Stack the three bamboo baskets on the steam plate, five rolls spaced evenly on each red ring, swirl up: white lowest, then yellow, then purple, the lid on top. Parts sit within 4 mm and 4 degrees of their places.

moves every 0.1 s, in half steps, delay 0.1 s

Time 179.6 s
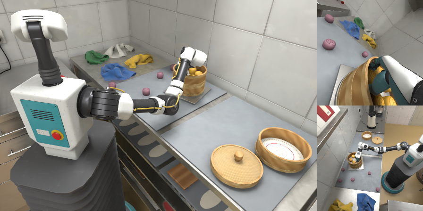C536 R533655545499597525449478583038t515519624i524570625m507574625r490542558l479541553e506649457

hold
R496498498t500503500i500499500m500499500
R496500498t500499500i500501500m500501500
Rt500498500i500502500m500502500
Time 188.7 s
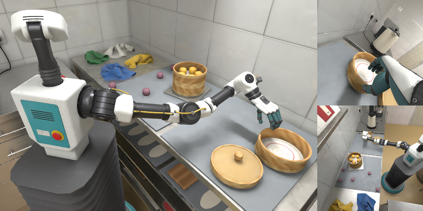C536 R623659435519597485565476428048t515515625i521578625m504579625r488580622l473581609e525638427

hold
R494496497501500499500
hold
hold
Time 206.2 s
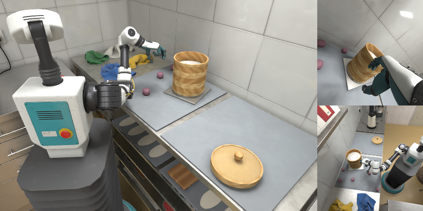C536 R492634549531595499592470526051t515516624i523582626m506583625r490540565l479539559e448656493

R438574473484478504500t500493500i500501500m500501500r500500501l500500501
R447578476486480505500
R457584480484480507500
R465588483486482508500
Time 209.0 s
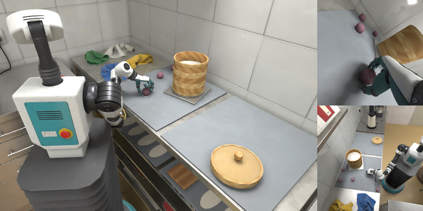C536 R478683543524596487583486554051t515513625i523579626m506579625r490540566l479539560e440682469

Rt500504500i500495500m500495500
Rt500504500i500495500m500496500
Rt500501500i500499500m501500500
Rt500506499i500498499m500499499r500500499l500500499
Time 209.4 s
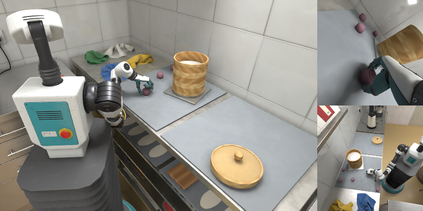C536 R478683543524596487583486554045t515515625i523575626m506575625r490540566l479539560e440682469

Rt500507499r500500497l501500497
R497494497t500507499i500496499m499496499
R497484497m500496500r500500497l501500497
R497468497r500500497l500500498
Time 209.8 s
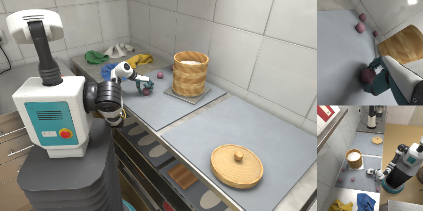C536 R478683543524596487583486554043t515517624i524575625m506575625r490540563l479539557e440681469

R499442499501500499500l500500498
R497420500500500497500r500501498l500501498
R497398503502502493500
R497386503502504490500
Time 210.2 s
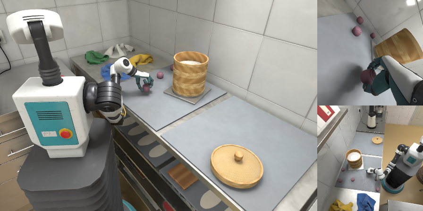C536 R478671543525596487583485554042t515517624i524574625m506574625r490540560l479540555e439676475

R500390503502504490500t501506499i500496500r500501499l500501499
R506400503502504490500
R516410502503504489500
R528414501503504489500
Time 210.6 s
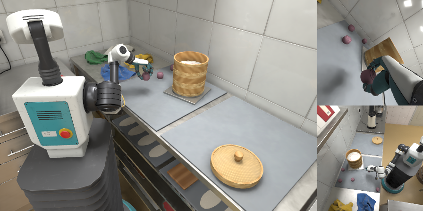C536 R479651544531594488583479552040t515518624i524573625m506574625r490541559l478541554e438667484

R541416500502504490500
R554420499503504492500
R567424498503504492500t501506499m500497499r499501499
R576430496504504493500
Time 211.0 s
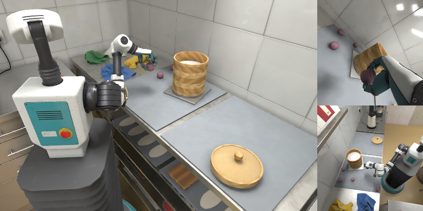C536 R487638544536592488583474549040t515518624i524573625m506574625r490541559l478541553e443660490

R585436494503506494500
R594438491503506497500
R601444490501508501500
R606446487500508506500
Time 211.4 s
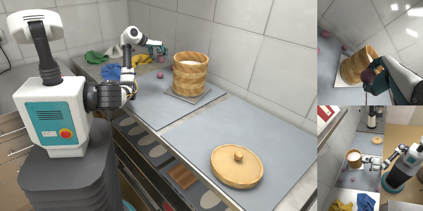C536 R506624544539591488584470545039t516519624i524573625m507573625r490542558l478541553e461650495

R609450485500508508500
R608452483498508510500
R609458482500508511500
R602468483498508513500t500505500i499496500m500497500
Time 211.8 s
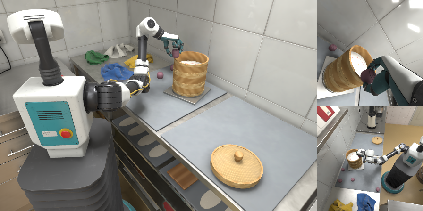C536 R528616541532594485588476540038t516519624i524573625m507573625r490542558l478541553e478638495

R591482483500508511500
R574498488500506508500
R555514489500504506500t501507499i500496499m500497499
R537526493498502504500
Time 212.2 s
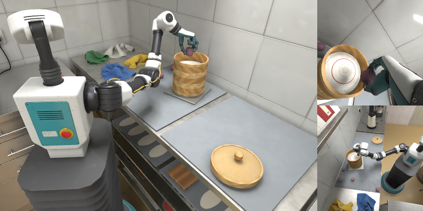C536 R545614538524596483592484536038t516519624i523572626m507572625r490542558l478541553e488631492

R519532493
R507532496
R500520497500500500500
hold
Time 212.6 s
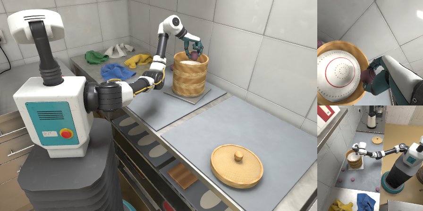C536 R549621538522596482592485536037t516520624i524571625m507572625r490542558l478541553e490635489

hold
hold
R497508497
R497522497
R497544497
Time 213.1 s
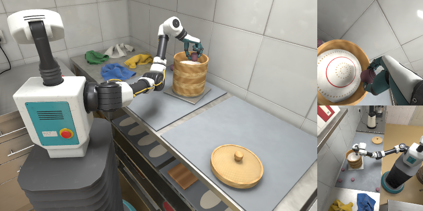C536 R549622538522596482592485536037t516520624i524571625m507571625r490542558l478541553e491637489

R497558497
R497560497
R497548497
R497532497
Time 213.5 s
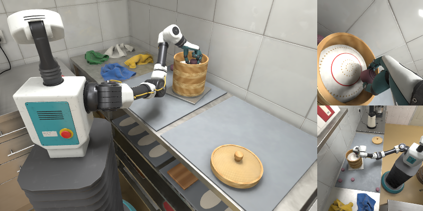C536 R549633538522596482592485536036t516520624i524571625m507571625r490542558l478541553e493645484

R497520497
hold
R497500497
hold
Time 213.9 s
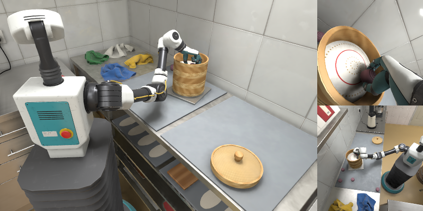C536 R549638538522596482592485536036t516520624i524571625m507571625r490542558l478541553e493647482

hold
Rt499506500
Rt500504500i500497500
R497498497t500501500i500499500m500499500
Rt501499500i500501500m500501500
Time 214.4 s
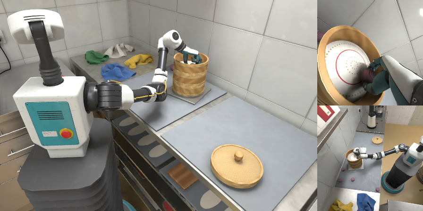C536 R549638538522596482592485536037t516519625i524571626m507571625r490542558l478541553e493648482

R499498499t501497500i500504500m500504500
Rt500495500i500506500m500506500
R497496497t499493500i500509500m500508501r500500502l500499502
Rt499496500i500506500r500501503l500499504
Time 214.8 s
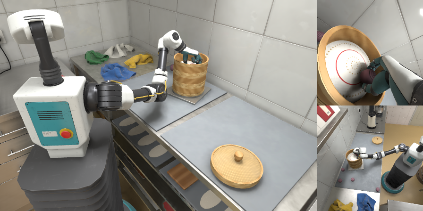C536 R549638538522596482592485536048t516514625i524578626m507578625r490542559l478541554e493648482

R497492497m500503500r500498506l500500503
R497484497l500500502
R497470497l500500501
R497456497r500500502
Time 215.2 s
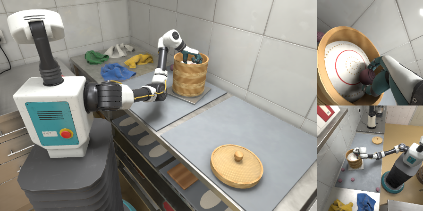C536 R549636538522596482592485536053t515513625i524581626m507580625r490540565l478541557e493646483

R497436497l501500501
R494426500500496500500
R487430510500492500500
R475446526500488500500l500499501
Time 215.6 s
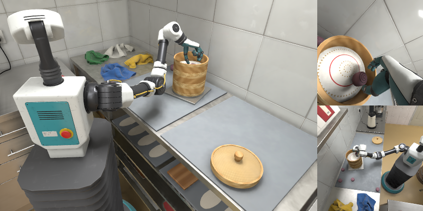C536 R548625538522596482592486537053t515513625i524581626m507581625r490540566l478540558e491640487

R458462548500482500500
R443474568500474500500
R431486582501468499500
R425496590501466499500
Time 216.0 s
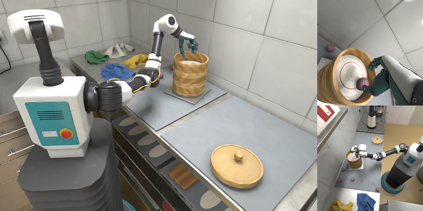C536 R540619549524596485586486549053t515513625i524581626m507581625r490540566l478540559e484632494

R422502593503466500500
R421508594501466501500
R422512593500466500500
R425514590500466500500
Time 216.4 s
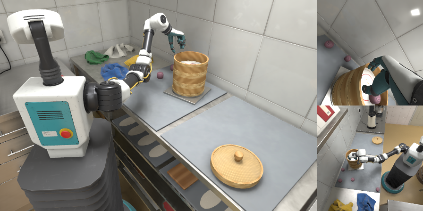C536 R526620568526596491573486567053t515513625i524581626m507581625r490540566l478539559e473628499

R431518582503468500500
R439524572503472500500
R445534564501472501500
R449542559500474500500
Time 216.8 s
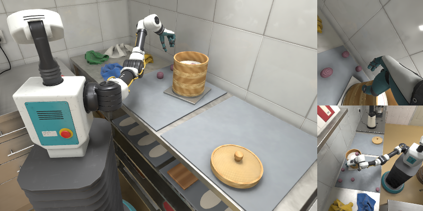C536 R513625584528596497557486581053t515513625i524581626m507581625r490540566l478539559e465623502

R455552551501474499500
R461562546503474500500
R468570536501474501500
R475576529501476501500
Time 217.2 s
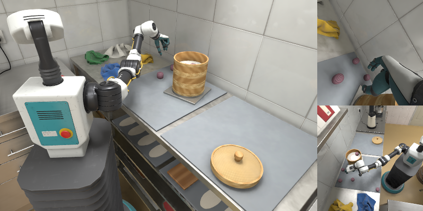C536 R505638596527596503540486591053t515513625i524581626m507581625r490540566l478539559e461625502

R478584521500474500500
R484592512500474500500
R490596507501474499500
R496598501503476500500
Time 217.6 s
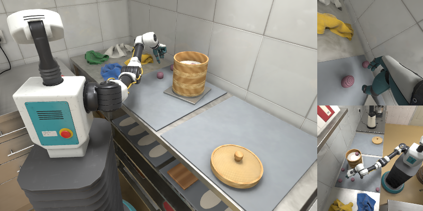C536 R502656600527596507524486596053t515513625i524581626m507581625r490540566l478539559e462635500

R497582497501482501500
R499560496
R497528497
R496510496
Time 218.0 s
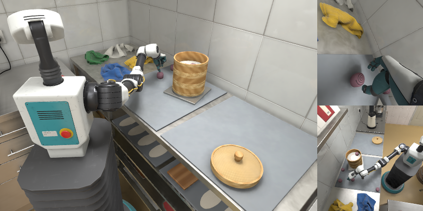C536 R502670600525596509516486598053t515513625i524581626m507581625r490540566l478539559e463643497

hold
hold
hold
R493500493t500497500i500503500m500503500
R486504488
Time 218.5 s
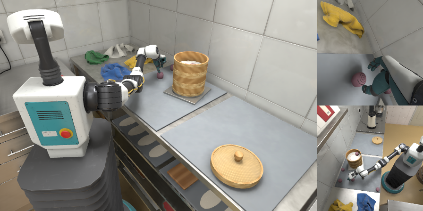C536 R501670600525596510516486598053t515512625i524581626m507581625r490540566l478539559e463644497

R483518488500498497500
R489528491
R494536494
R497532497
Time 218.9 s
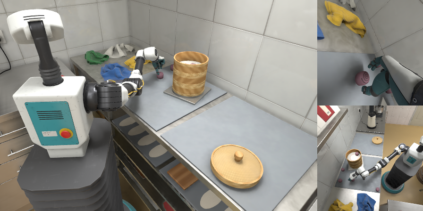C536 R499674599527596510515486598058t515510625i524584626m507583625r490540566l478539559e462648496

R497524497
R497514497
hold
hold
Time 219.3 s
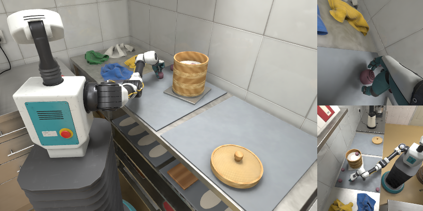C536 R499680599526596510515486598059t515510625i524584626m507583625r490540566l478539559e462650495

hold
R497498497t500505500i500495500m499495500
R497500497
Rt500505500i500495500m500495500
R499498496t500504500i500495500m500495500
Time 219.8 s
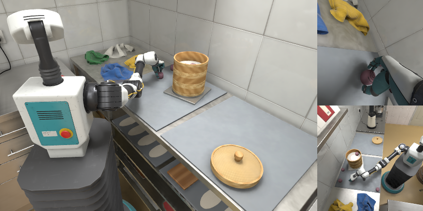C536 R499680599526596510515486598051t515514625i524579626m506579625r490540566l478539559e462650495

Rt500504500i500495500m500495500
Rt500504500i500494500m500495500
Rt499500500i500494500m501500500
Ri500494500m500501500
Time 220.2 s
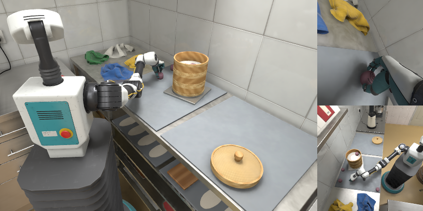C536 R499680599526596510515486598042t515517625i524573626m506575625r490540566l478539559e462650494

Ri500494500
R497494497t501504499i500498499m500498499
R497484497t501509499i499498499m500496499r500500498l501500499
R497468497t501507499i499500499m500497499r500500497l501500498
